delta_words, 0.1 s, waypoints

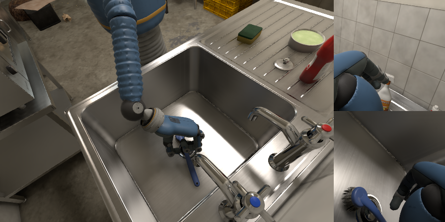R 5 692 262, 12 91 -41, 96 0 28, 23, tips 29 41 176, 31 109 178, 11 70 120, -19 64 106. L 321 68 789, 6 68 -73, -98 17 7, 154, tips 26 17 196, 37 -167 198, 7 -168 200, -22 -169 194. Camera 743, -9 82 56, 99 11 0

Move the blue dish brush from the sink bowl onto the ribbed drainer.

R right 5 down 11 near 6 close 4t500504500i500498500m499500500r500500500 L right 0 tipaway 0t500500500
